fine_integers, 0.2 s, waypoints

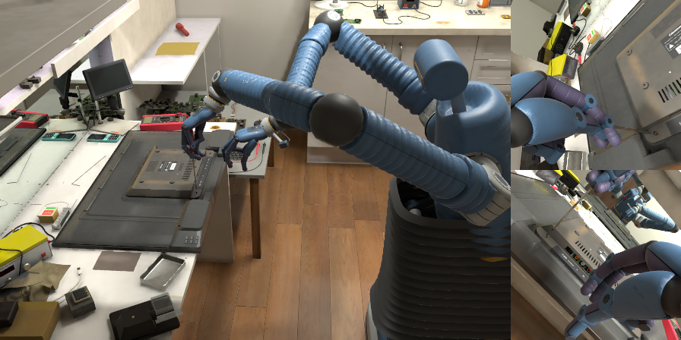R 766 -15 87, 34 5 -94, 93 13 34, 35, tips 15 17 144, 24 66 142, 7 66 142, -8 32 70. L 864 95 185, -6 19 -98, -96 -28 1, 0, tips 16 -51 142, 24 -36 140, 6 -46 142, -9 -36 58. Camera 532 1428 952, 10 -85 -52, -99 -10 -3
76598,-1493,8661,18907,21778,3843,3452,1516,1660,14445,2363,6623,14228,669,6601,14169,-842,3164,6995,86374,9533,18514,-24115,18109,2480,0,1637,-5050,14243,2366,-3637,13966,564,-4596,14227,-883,-3600,5762

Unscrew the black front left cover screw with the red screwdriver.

76650,-1469,8669,18879,21792,3840,3452,1525,1672,14445,2361,6627,14225,660,6557,14186,-833,3145,6977,86643,11303,18367,-15282,25586,1599,0,1761,-7422,13442,1778,-2760,13470,429,-2437,12975,-884,-3580,5816
